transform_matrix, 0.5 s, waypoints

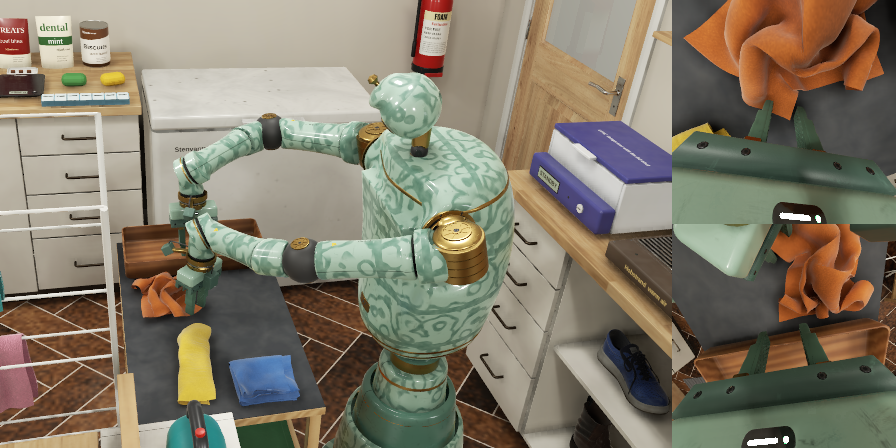R 516 -256 95, -1 10 -99, 100 1 -1, 43. L 529 -136 14, 9 -6 -99, -73 -68 -3, 31. Base. Camera 712 1372 1132, -28 -82 -50, -96 28 8
right matrix: -0.013 1.000 -0.007 0.516 0.995 0.013 0.103 -0.256 0.103 -0.006 -0.995 0.095; gripper: 0.043
left matrix: 0.676 -0.731 0.089 0.529 -0.729 -0.682 -0.058 -0.136 0.104 -0.026 -0.994 0.014; gripper: 0.031
base: 0.000 0.000 0.000

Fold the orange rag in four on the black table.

right matrix: -0.012 1.000 -0.007 0.516 0.995 0.013 0.103 -0.256 0.103 -0.006 -0.995 0.095
left matrix: 0.676 -0.731 0.092 0.534 -0.728 -0.682 -0.065 -0.131 0.110 -0.023 -0.994 0.012; gripper: 0.017
